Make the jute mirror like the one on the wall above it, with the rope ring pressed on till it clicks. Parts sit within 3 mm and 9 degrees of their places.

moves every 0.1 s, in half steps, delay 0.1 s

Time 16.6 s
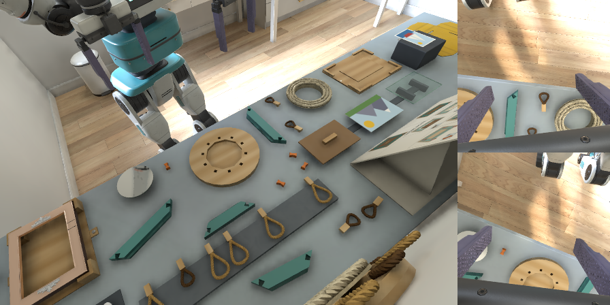C552 R420596397500600500567500574128e349510381 L497602441500600500567500574128e521547511

hold
B504500498
B513500492
B526500484
B539499476
B549498470
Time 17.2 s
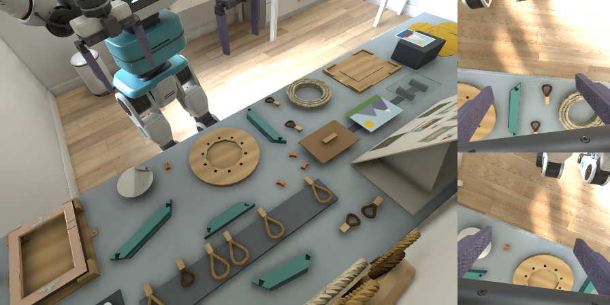C552 R423596389500600500571500571128e351510376 L502602430500600500570500571128e530547498

B556498466
L499500497 B560498463
B561498462
R498500499 B559498464
B554498467
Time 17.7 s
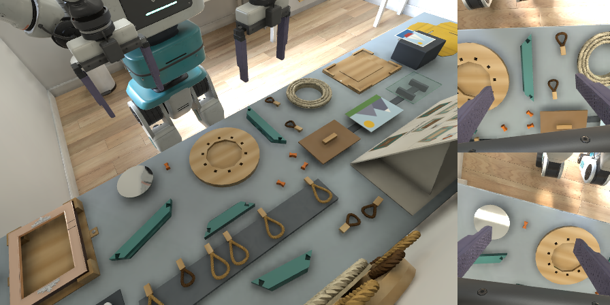C552 R432596362500600500580500560128e359510359 L516603391500600500580500561128e553547456

B546499471
R499500502 L499500502 B536499477
B524500485
B511500493
L501498504
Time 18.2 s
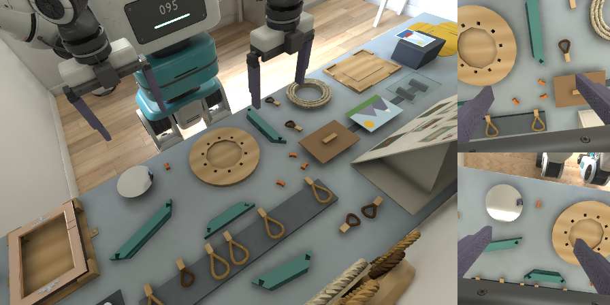C552 R435596348500600501584500554128e362510350 L521603370500600500584500554128e563547431

hold
hold
hold
hold
hold
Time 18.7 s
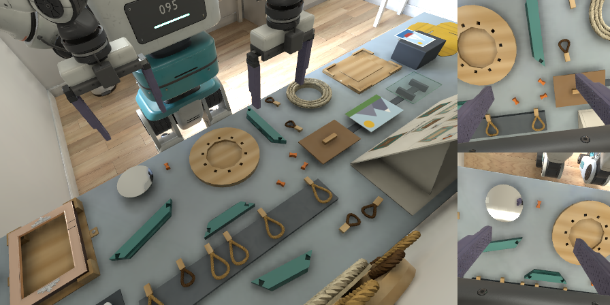C552 R435596348500600500584500554128e362510351 L521603371500600500584500554128e563547432

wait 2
R497498497
R492496491498502499500
R486494485496506499500e482502511
R481490481497508497500e476502515
R478488478497508497500e472504516
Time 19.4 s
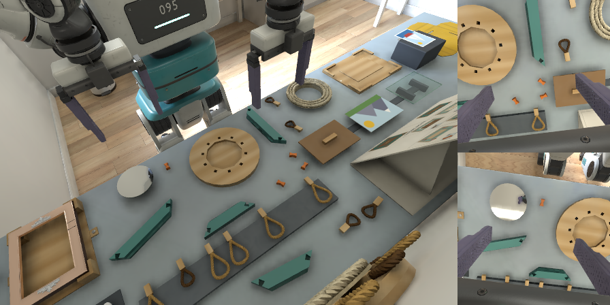C552 R432594345501600498586500551128e358511352 L521602371500600500584500554128e563547432

R473488474497508497500e471508518
R470486471497510497500e464510520
R466484470495510496500e461514523
R461486470495510496500e456518525
R458488473497512495500e454524525
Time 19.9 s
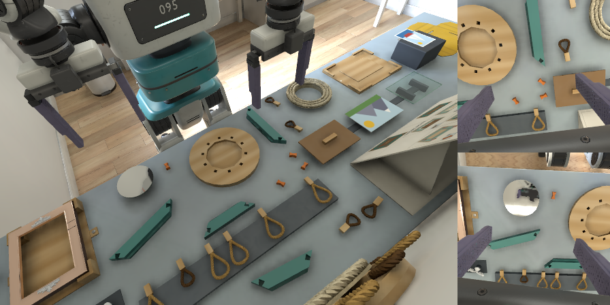C552 R423591337505600495590498543128e347515358 L521603371500600500584500554128e563547432

R456488475498512493500e452530524
R457492477498510493500e452534524
R458496482501508492500e457538521
R461500485503506492500e458544518
R466504489503504491500e461550515
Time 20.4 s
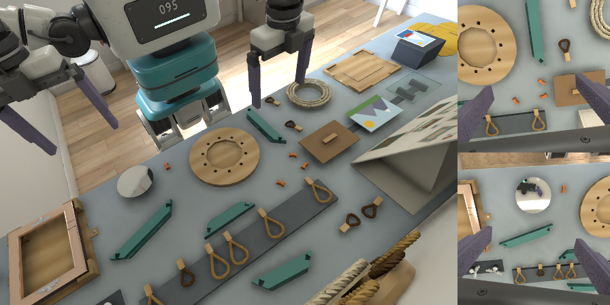C552 R411589332513599494593490535128e333526364 L521603371500600500584500554128e563547432

R471510492505502491500
R476514496505500491500
R484516499505496491500e475562498
R491518501505492491500e482562492
R499520504507488492500e491558484
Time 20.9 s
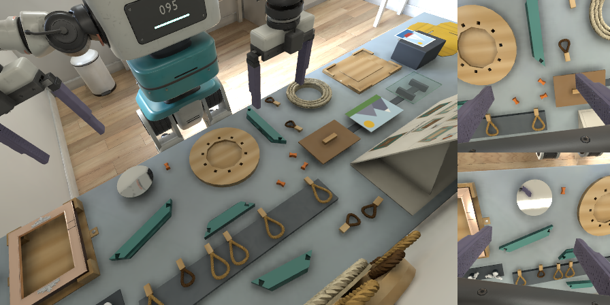C552 R406593331524597500591478536128e325544365 L521602371500600500584500554128e563547432

R507520504506486494500e497558476
R511520506504482495500e506560468
R516520508503480497500e512554464
R521518507501478498500e517542461
R523514506500476500500e524536460
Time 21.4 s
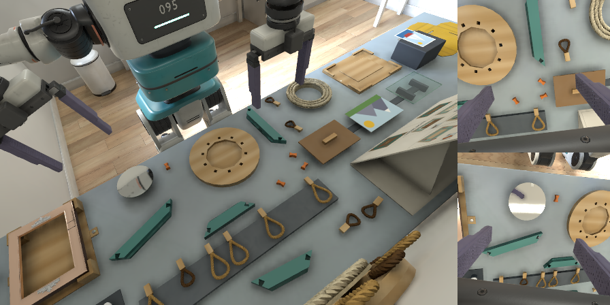C552 R410598332527596509582472551128e327558357 L521603371500600500584500554128e563547432

R525510506499474502500e529532457
R523508506499474504500e531522458 Le499500502
R522506503496476507500e533512458
R520504503493476508500e534502463 Le498498499
R518502502493476508500e534498467
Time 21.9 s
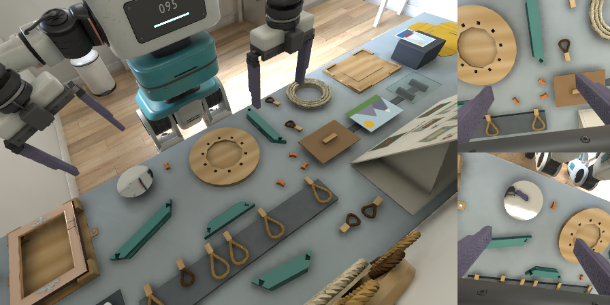C552 R416601334520597512568477570128e336563345 L521603371500600500584500554128e563546432

R515498499491478509500e532492468 Le500502500
R513498498492480510500e532486473
R510496495492482510500e529486476
R506496494491484509500e525484481
R506494496491486509500e522480484
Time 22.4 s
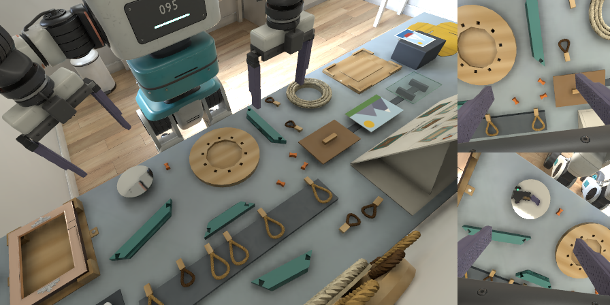C552 R419600333509599507555490583128e344560337 L521603371500600500584500554128e563547432

R504494495492488510500
R502494494493490508500
R501496496494492506500e511486493
R501496496496494505500
R501496496497496503500
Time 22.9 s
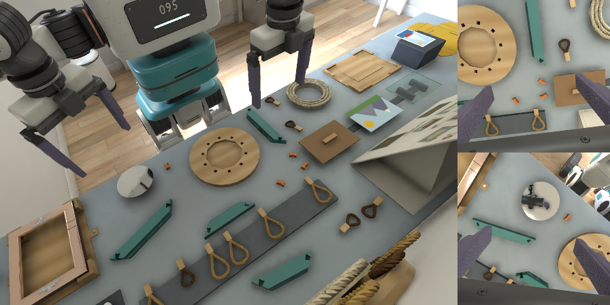C552 R420598331501600501547499588128e349556334 L521602371500600500584500554128e563547432

hold
R500500500
hold
hold
R496526507 L513504475498500499500
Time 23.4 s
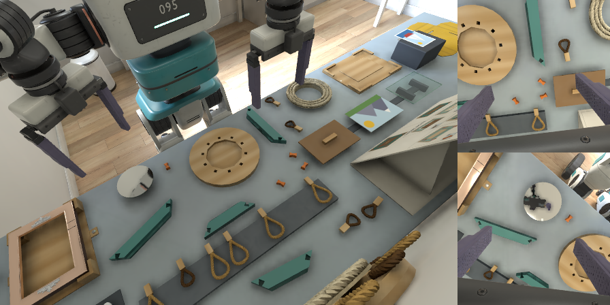C552 R420598331500600500547500588128e349556334 L521603371500600500584500554128e563547432

R489554513 L527510446
R484578518 L537516420497500497500
R482596521 L545518403495502496500
R481604525 L548520400493502496500
R481604525 L546518408493500496500
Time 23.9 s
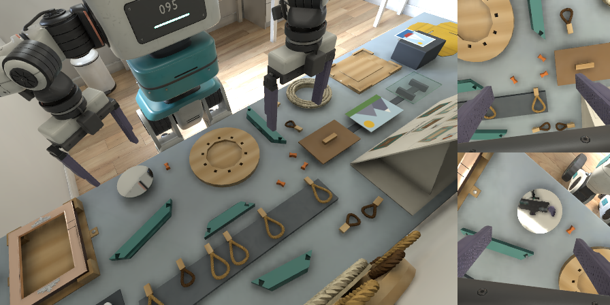C552 R416621336500600500547500588128e341563339 L531607349502600497584500554128e557550420

R487596521500500500500 L534514429495500496500
R491586514 L522508453495502496500
R493564508 L512504477
R496542505
R499520502
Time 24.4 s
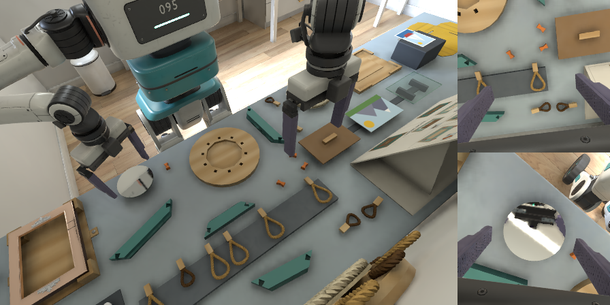C552 R413641340500600500547500588128e338567342 L537609338504600494585500553128e552551414

hold
R500500500
Re501492498
hold
hold
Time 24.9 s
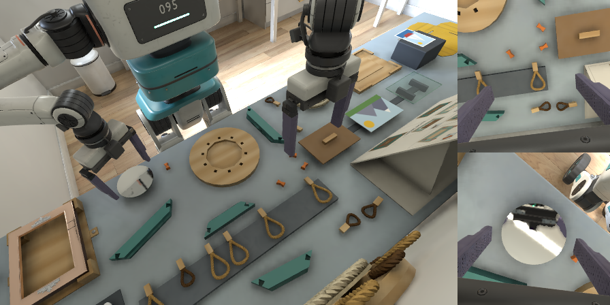C552 R413642340500600500547500588128e338566342 L537609338504600494585500553128e552551414

L500500500
hold
R503500499 L503500505500498500500 B500500498
R504500499500498500500 L504500508 B501500495
R504500501 L506500508500498500500 B502500491
R505500504500498500500 L504500512500498500500 B503500487
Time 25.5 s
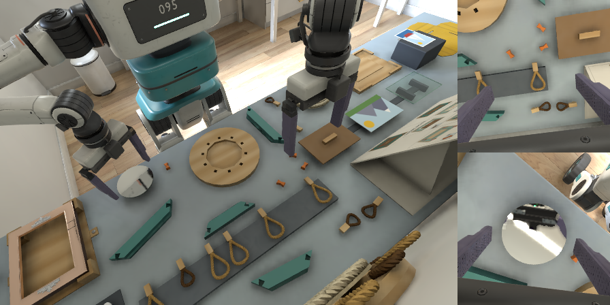C552 R413642340500600500547500588128e338566343 L536609337504600494585500553128e553551413

R507500504500496500500 L507500517500496500500 B503500484
R511500504500496500500 L512498521500496500500 B504500482
R516500503500494500500 L516498527500494500500 B504500481
R518500502500494500500 L520500530502494501500 B505500480
R520500503500492500500 L521500532502494501500 B505500479
